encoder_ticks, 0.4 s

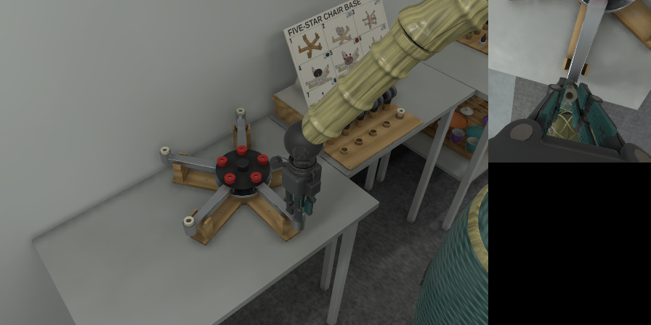R joints 163 -9 22 128 4 -33 37, 525 -22 136, 0 0 -100, -30 -95 0, 21. Torso joints 532. Camera 192 629 1033, 43 -56 -71, -82 -57 -4
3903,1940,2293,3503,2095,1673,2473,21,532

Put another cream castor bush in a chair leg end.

3884,1933,2292,3509,2095,1700,2474,13,532
